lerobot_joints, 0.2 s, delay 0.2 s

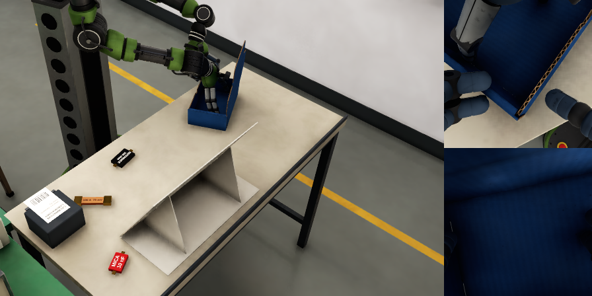R joints -26 -2 77 47 -46 82, 471 25 829, 37 10 -92, 4 -100 -9, 120, tips 0 -69 146, 12 69 146, -12 67 147. L joints -2 -18 95 45 -84 18, 388 82 862, 52 -37 -77, -75 -64 -19, 46, tips 0 32 129, 12 -30 130, -12 -32 130. Torso joints 784. Base. Camera 941 -1391 2012, -22 69 -69, 93 35 5
{"right_j1.pos": -26.1, "right_j2.pos": -1.6, "right_j3.pos": 77.2, "right_j4.pos": 46.9, "right_j5.pos": -46.5, "right_j6.pos": 82.2, "right_grip.pos": 95, "right_thumb_x.pos": 0.0, "right_thumb_y.pos": -68.6, "right_thumb_z.pos": 146.2, "right_index_x.pos": 11.5, "right_index_y.pos": 69.2, "right_index_z.pos": 146.4, "right_middle_x.pos": -11.5, "right_middle_y.pos": 67.4, "right_middle_z.pos": 146.8, "left_j1.pos": -2.4, "left_j2.pos": -17.8, "left_j3.pos": 95.3, "left_j4.pos": 44.6, "left_j5.pos": -84.3, "left_j6.pos": 17.8, "left_grip.pos": 36, "left_thumb_x.pos": 0.0, "left_thumb_y.pos": 31.8, "left_thumb_z.pos": 129.0, "left_index_x.pos": 11.5, "left_index_y.pos": -30.0, "left_index_z.pos": 130.3, "left_middle_x.pos": -11.5, "left_middle_y.pos": -31.7, "left_middle_z.pos": 129.8, "t1.pos": 784.4, "forward.pos": 0.0, "left.pos": 0.0, "turn_left.pos": 0.0}

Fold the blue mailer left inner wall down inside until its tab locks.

{"right_j1.pos": -25.0, "right_j2.pos": -1.7, "right_j3.pos": 75.3, "right_j4.pos": 52.2, "right_j5.pos": -46.2, "right_j6.pos": 78.0, "right_grip.pos": 94, "right_thumb_x.pos": 0.0, "right_thumb_y.pos": -74.5, "right_thumb_z.pos": 143.3, "right_index_x.pos": 11.5, "right_index_y.pos": 68.5, "right_index_z.pos": 146.2, "right_middle_x.pos": -11.5, "right_middle_y.pos": 51.9, "right_middle_z.pos": 150.9, "left_j1.pos": -2.7, "left_j2.pos": -17.5, "left_j3.pos": 95.4, "left_j4.pos": 44.0, "left_j5.pos": -85.2, "left_j6.pos": 20.1, "left_grip.pos": 36, "left_thumb_x.pos": 0.0, "left_thumb_y.pos": 31.8, "left_thumb_z.pos": 128.9, "left_index_x.pos": 11.5, "left_index_y.pos": -31.8, "left_index_z.pos": 131.9, "left_middle_x.pos": -11.5, "left_middle_y.pos": -29.4, "left_middle_z.pos": 132.2, "t1.pos": 783.2, "forward.pos": 0.0, "left.pos": -0.1, "turn_left.pos": 0.0}
